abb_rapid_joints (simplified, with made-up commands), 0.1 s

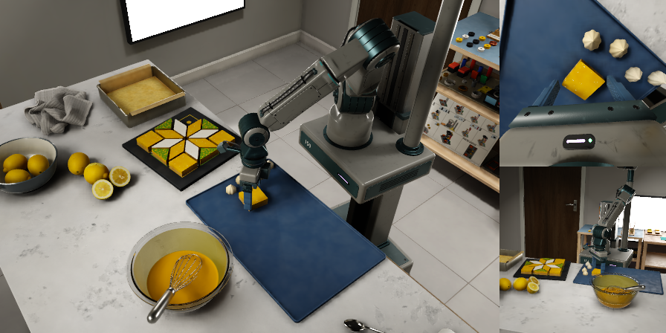R joints -59 36 -56 114 38 51 26, 495 120 36, 0 0 -100, -69 -72 0, 92. Torso joints 509. Base. Camera 975 954 1004, -36 -65 -67, -87 49 1
MoveAbsJ [-58.8,35.5,-56.0,114.2,38.5,50.7,25.6], v10, fine, tool0;
g_MoveTo 92.0;
Set_torso [509.5];
Set_base [0.0,0.0,0.0];

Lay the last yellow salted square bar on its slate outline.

MoveAbsJ [-58.1,36.1,-55.1,114.5,39.2,49.8,24.9], v60, fine, tool0;
